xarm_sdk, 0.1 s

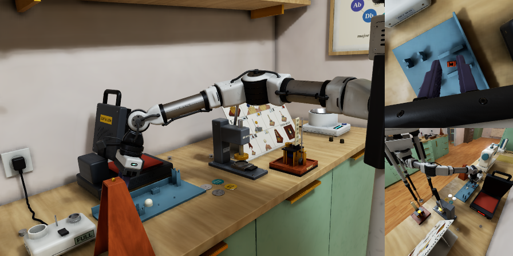R 591 602 61, -9 36 -93, 97 23 0, 24. Camera -248 562 446, 95 -22 -24, -24 -97 -7
arm.set_servo_cartesian([590.9, 602.0, 60.7, -179.8, -21.8, 103.5])
arm.set_gripper_position(186)

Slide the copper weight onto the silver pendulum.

arm.set_servo_cartesian([592.0, 600.5, 55.7, -180.5, -21.6, 104.3])
